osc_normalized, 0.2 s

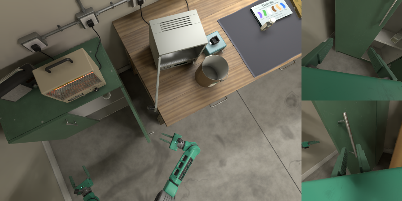R 336 -438 223, 81 58 -5, 59 -81 0, 26. L 433 207 145, 96 9 -28, 10 -100 0, 104. Base. Camera 399 -392 1435, 15 -10 -98, -53 -85 0

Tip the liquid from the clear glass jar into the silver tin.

[0.000, 0.000, 0.000, 0.000, 0.000, 0.000, 0.51, 0.000, 0.000, 0.000, 0.000, 0.000, 0.000, -1.00, 0.000, -0.002, -0.001]
